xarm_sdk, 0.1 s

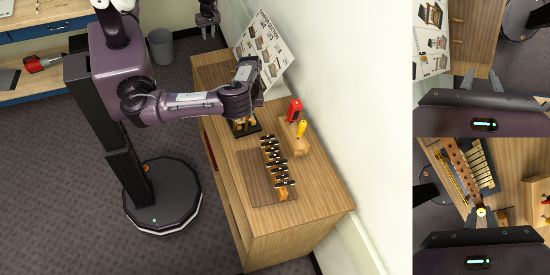R 502 -105 154, 0 0 -100, 97 -26 0, 20. L 448 334 260, 0 0 -100, -100 -6 0, 33. Base. Camera 149 -869 1229, 11 54 -83, 96 -26 -4
right.set_servo_cartesian([502.3, -105.5, 154.4, -179.8, 0.3, 75.0])
right.set_gripper_position(151)
left.set_servo_cartesian([447.7, 334.4, 260.3, 179.9, 0.0, -86.4])
left.set_gripper_position(257)
base.move(0.0, 0.0, 0.0)

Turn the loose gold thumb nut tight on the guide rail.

right.set_servo_cartesian([502.1, -105.7, 154.9, -179.8, 0.3, 48.1])
right.set_gripper_position(81)
left.set_servo_cartesian([447.6, 334.4, 260.3, 179.9, 0.1, -86.4])
base.move(-0.1, 0.0, 0.0)
